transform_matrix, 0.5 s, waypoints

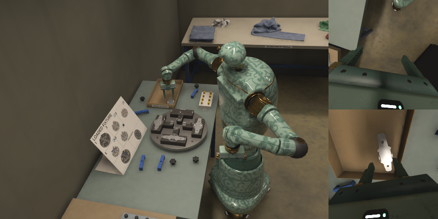R 393 -462 889, -1 0 -100, -97 22 1, 52. L 341 451 1045, 0 0 -100, -94 34 0, 110. Base. Camera 809 1279 2126, -16 -78 -61, -96 27 -9
right matrix: -0.223 -0.975 -0.009 0.393 -0.975 0.223 -0.004 -0.462 0.006 0.008 -1.000 0.889; gripper: 0.052
left matrix: -0.343 -0.939 0.003 0.341 -0.939 0.343 0.002 0.451 -0.003 -0.002 -1.000 1.045; gripper: 0.110
base: 0.000 0.000 0.000

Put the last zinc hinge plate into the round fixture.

right matrix: -0.221 -0.975 -0.010 0.384 -0.975 0.221 -0.002 -0.461 0.004 0.009 -1.000 0.844
